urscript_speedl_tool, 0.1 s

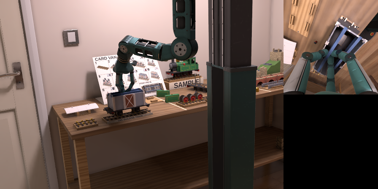R -106 305 1358, -4 100 7, 41 8 -91, 7, tips 0 -17 153, 8 5 152, -8 5 151. Base. Camera 436, -2 24 97, 100 7 0

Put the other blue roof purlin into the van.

speedl(in_tool([0.000, 0.000, 0.000, 0.00, 0.00, 0.00]), a=5)
rq_move(236)
set_thumb([0.000, 0.000, 0.000])
set_index([0.000, 0.000, 0.000])
set_middle([0.000, 0.000, 0.000])
set_base([0.000, 0.000, 0.00])
